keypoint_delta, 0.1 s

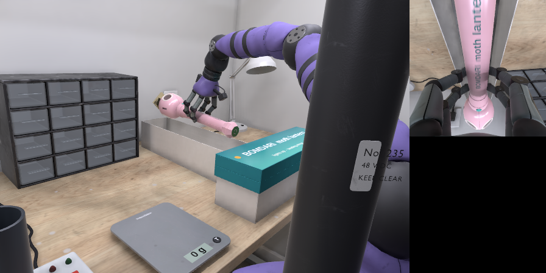R -17 214 984, -27 92 27, -72 0 -69, 28, tips 19 -22 146, 18 22 146, -18 23 146, -18 -23 146. Camera 1192, 2 28 96, 100 -5 0

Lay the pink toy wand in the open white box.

R500518500489500490511500511t500534482i500453471m500453471r500546473
